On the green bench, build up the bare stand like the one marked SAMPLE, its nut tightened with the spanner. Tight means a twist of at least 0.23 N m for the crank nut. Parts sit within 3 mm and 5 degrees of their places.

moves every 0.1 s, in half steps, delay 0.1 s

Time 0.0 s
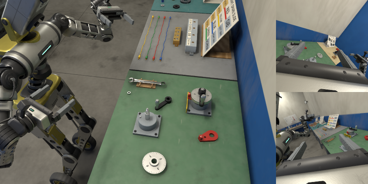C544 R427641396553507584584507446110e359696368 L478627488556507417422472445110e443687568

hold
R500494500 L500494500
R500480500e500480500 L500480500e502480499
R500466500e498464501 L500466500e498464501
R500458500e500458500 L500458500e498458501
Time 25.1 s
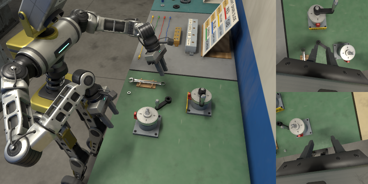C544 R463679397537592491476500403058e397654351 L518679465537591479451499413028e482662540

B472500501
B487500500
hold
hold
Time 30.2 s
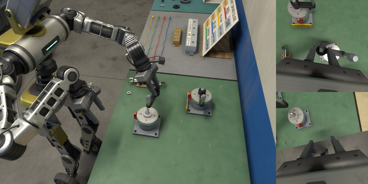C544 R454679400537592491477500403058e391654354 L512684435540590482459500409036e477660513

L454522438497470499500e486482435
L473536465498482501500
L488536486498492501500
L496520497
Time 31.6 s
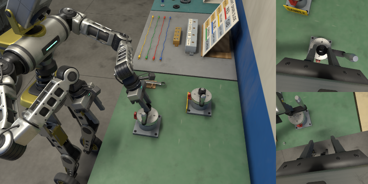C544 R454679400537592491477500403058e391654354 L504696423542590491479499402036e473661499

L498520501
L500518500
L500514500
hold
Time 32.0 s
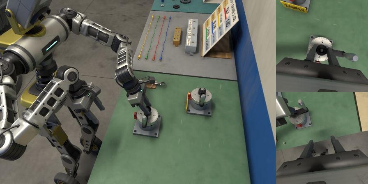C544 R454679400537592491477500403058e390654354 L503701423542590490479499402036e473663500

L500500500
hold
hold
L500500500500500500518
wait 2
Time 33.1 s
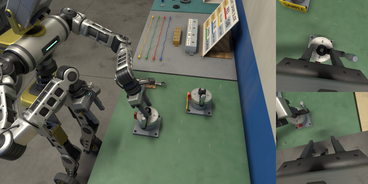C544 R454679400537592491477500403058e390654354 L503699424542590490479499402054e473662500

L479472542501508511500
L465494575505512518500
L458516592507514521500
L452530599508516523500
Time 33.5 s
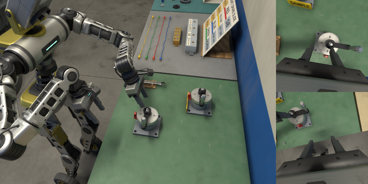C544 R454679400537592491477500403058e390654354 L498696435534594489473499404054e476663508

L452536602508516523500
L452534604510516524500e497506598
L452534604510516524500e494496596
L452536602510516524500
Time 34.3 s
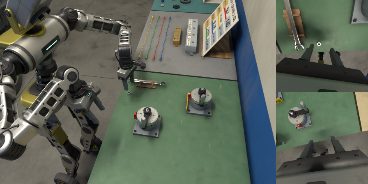C544 R454679400537592491477500403058e390654354 L479713478502600498451499413054e471668550

L495520512
L497508504
L500502500501500502500
hold
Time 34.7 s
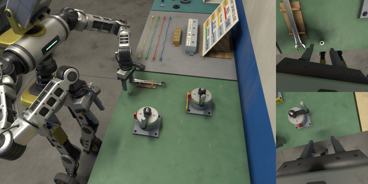C544 R454679400537592491477500403058e390654354 L478715479500600499451499413054e470669551

hold
hold
hold
L500516500500500500485
L500534500502500499500
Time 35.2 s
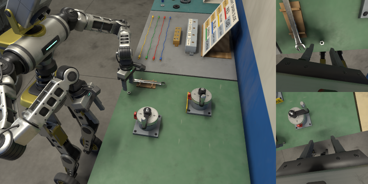C544 R454679400537592491477500403058e390654354 L478717479500600499451499413046e470669551

L498546501
L500548500
L501542502
L500530500
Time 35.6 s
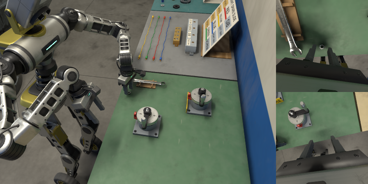C544 R454679400537592491477500403058e390654354 L478727479500600500451500413039e468673551

L500516500
hold
hold
hold
L500500500500500500461
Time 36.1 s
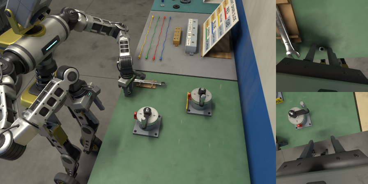C544 R454679400537592491477500403058e390654354 L478729479500600500451500413039e468674551

hold
hold
hold
L500490500
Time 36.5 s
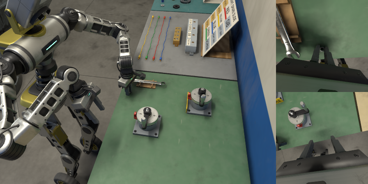C544 R454679400537592491477500403058e390654354 L478729479500600500451500413016e468674551

L500470500500498500500
L502446495500490500500
L503426485500478500500
L503426471500464500500
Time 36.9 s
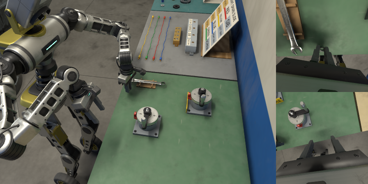C544 R454679400537592491477500403058e390654354 L478720478500600500456500410016e469672550

L507442461500450500500e524480456
L508460455500442500500e527472452
L509470452500440500500e527466452
L512474449500440500500e522472450
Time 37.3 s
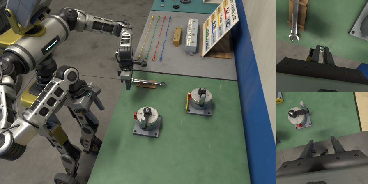C544 R454679400537592491477500403058e390654354 L480708468500600500499500400016e475665539

L517474446500440500500e520468447
L522474443500440500500e516472444
L527474439500440500500e511480438
L531476434500440500500e510470432
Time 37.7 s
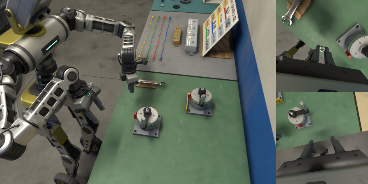C544 R454679400537592491477500403058e390654354 L485702455499600500544501410016e479659526

L537474429499440498500e506466429
L542474424499440498500e500470421
L546474420499440498500e491474412
L549478420499442498500
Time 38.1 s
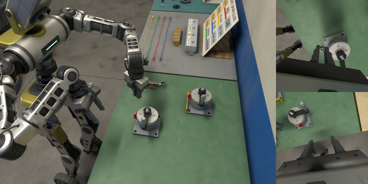C544 R454679400537592491477500403058e391654354 L494696439499600500579501439016e478652508

L548482423499446498500
L539492437499456498500
L525504458499470498500
L514510479499484498500
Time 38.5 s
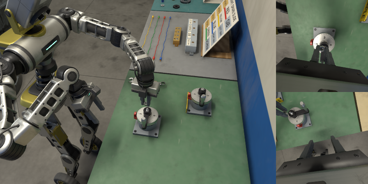C544 R454679400537592491477500403058e390654354 L501694426499600500594501467016e474648493

L508506494499494498500
hold
L500500500
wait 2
L496506497
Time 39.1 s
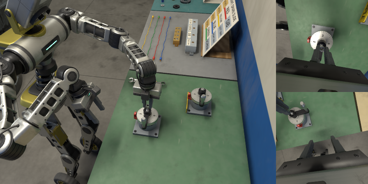C544 R454679400537592491477500403058e390654354 L502695424500600500596500471016e472647489

L495512496
L498514496
L500512500
L500512500
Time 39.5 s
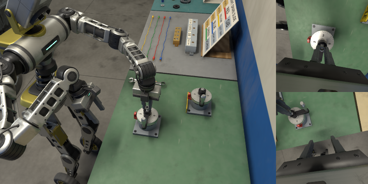C544 R454679400537592491477500403058e390654354 L502697423500600500596500471016e472648489

L500510500
hold
hold
L500502500500544500500
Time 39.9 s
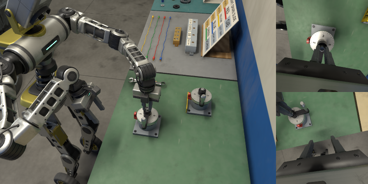C544 R454679400537592491477500403058e390654354 L502699424500600500596500471016e471649489

L500502500500590500500
L500502500500606500500
L500502500500606500500
L499502498500606500500
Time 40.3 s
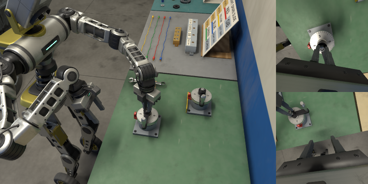C544 R454679400537592491477500403058e390654354 L502699424500600500568500426016e472648489

L499502498498608501500
L501502497498608501500
L501502497500606500500
L501502497500606500500
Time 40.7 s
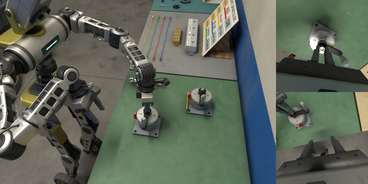C544 R454679400537592491477500403058e390654354 L502699424500600500492500400016e472647489

L501502497500606500500
L501502497500606500500
L501502497500608500500
L501502497498608501500
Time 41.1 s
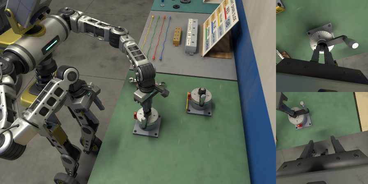C544 R454679400537592491477500403058e390654354 L502699424500600500416500445016e472645489

L501502497498606501500
L501502497500606500500
L501502497500606500500
L499502498500606500500
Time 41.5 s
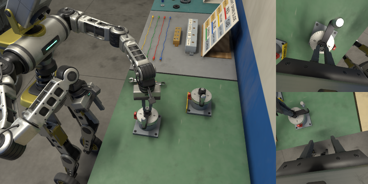C544 R454679400537592491477500403058e390654354 L502699424500600500401500513016e472645489

L499502498500608500500
L499502498498608501500
L499502498500606500500
L499502498500606500500
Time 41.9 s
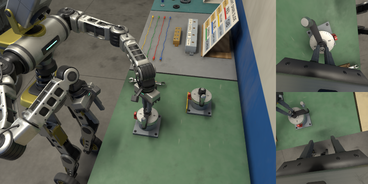C544 R454679400537592491477500403058e390654354 L502699424500600499450501587016e473644490

L499502498501606502500
L499502498501608502500
L499502498500608500500
L499502498500606500500
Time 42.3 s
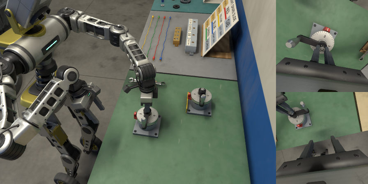C544 R454679400537592491477500403058e390654354 L502699424500600500519500598016e473643490

L499502498500598500500
L499502498500562500500
hold
hold
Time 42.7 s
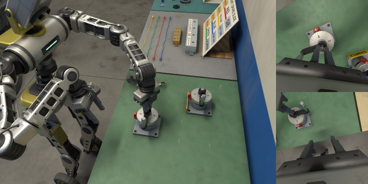C544 R454679400537592491477500403058e390654354 L502699424500600500577500564016e473643490

L499502498500500500500
hold
L500500500
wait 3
L500500500500500500511
hold
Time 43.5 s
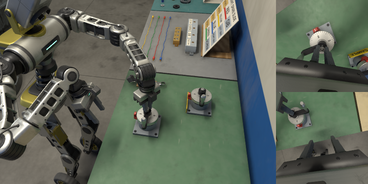C544 R454679400537592491477500403058e390654354 L502699424500600500577500564016e473643490

hold
hold
L500500500500496500500
L500502500500462500500
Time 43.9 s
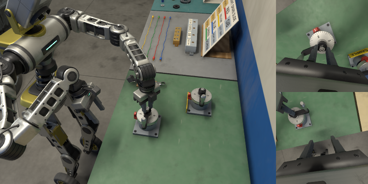C544 R454679400537592491477500403058e390654354 L502699424500600500577500564027e473643490

L500502500500422500500
L501502497500400500500
L501500497500396500500
L500500500500394500500
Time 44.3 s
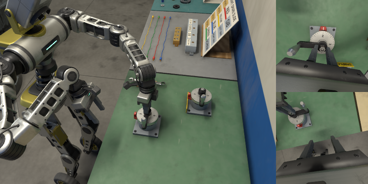C544 R454679400537592491477500403058e390654354 L502699423500600500518500598027e472643489

L501500502500394500500
L501500502500394500500
L500500500500394500500
L500500500500396500500
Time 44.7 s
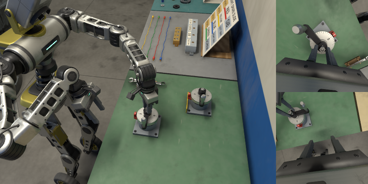C544 R454679400537592491477500403058e390654354 L502699423500600500450500586027e472643489

L500500500500396500500
L500500500500394500500
L500500500499394498500
L500500500499396498500
